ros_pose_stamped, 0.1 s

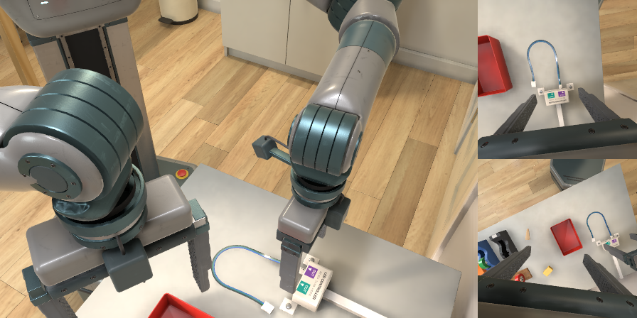R 734 -103 1032, 0 0 -100, 0 100 0, 128. L 698 150 880, 0 1 -100, -53 85 1, 102. Base. Camera 976 -106 1496, -61 31 -73, 47 88 -1
right_pose: {position: {x: 0.7343, y: -0.1032, z: 1.0324}, orientation: {x: 0.000, y: -1.000, z: 0.001, w: 0.001}}
right_gripper: {position: 0.1280}
left_pose: {position: {x: 0.6975, y: 0.1497, z: 0.8796}, orientation: {x: 0.274, y: -0.962, z: -0.003, w: 0.001}}
left_gripper: {position: 0.1017}
base: {forward: 0.0000, left: 0.0000, turn_left: 0.000}

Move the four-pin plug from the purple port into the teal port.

right_pose: {position: {x: 0.7344, y: -0.1033, z: 1.0323}, orientation: {x: 0.000, y: -1.000, z: 0.001, w: 0.001}}
left_pose: {position: {x: 0.6883, y: 0.1512, z: 0.8626}, orientation: {x: 0.278, y: -0.960, z: 0.000, w: -0.002}}
left_gripper: {position: 0.0704}
base: {forward: 0.0001, left: 0.0000, turn_left: 0.000}
